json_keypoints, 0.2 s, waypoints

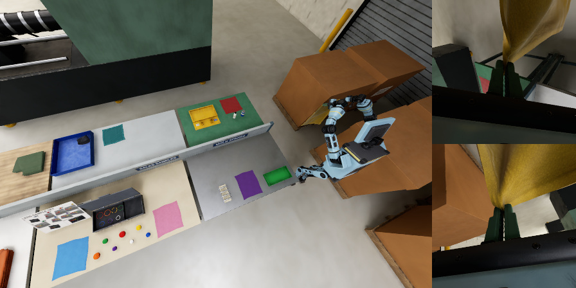R 635 -185 568, 61 0 -79, 14 98 11, 4. L 633 65 566, 61 -1 -79, -76 26 -59, 5. Base. Camera -53 1734 1829, 40 -19 -90, -32 -95 6
{"right": {"points": [561.1, -185.1, 662.2, 633.2, -196.7, 566.2, 636.6, -172.7, 568.9]}, "left": {"points": [560.0, 66.1, 660.8, 623.8, 68.1, 558.5, 642.6, 61.7, 573.0]}, "base": [0.0, 0.0, 0.000]}

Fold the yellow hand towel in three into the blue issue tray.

{"right": {"points": [560.2, -185.9, 663.5, 631.4, -198.1, 566.8, 635.0, -171.7, 569.8]}, "left": {"points": [558.3, 65.3, 662.5, 620.7, 68.2, 559.2, 641.3, 61.3, 574.9]}, "base": [18.7, 0.1, 0.031]}
